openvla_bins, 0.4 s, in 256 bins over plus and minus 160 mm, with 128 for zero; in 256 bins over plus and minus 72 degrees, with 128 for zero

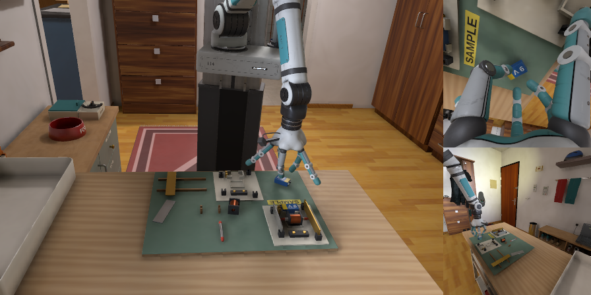R 198 70 1101, -4 88 47, 46 -40 80, 38, tips 0 -27 147, 109 -35 133, 16 22 147, -16 22 147, -111 -36 131. Base. Camera 618, 4 -89 -46

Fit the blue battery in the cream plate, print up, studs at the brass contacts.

127 144 135 128 128 128 61 128 128 128 129 128 127 128 128 128 128 128 128 127 128 127 128 128 128
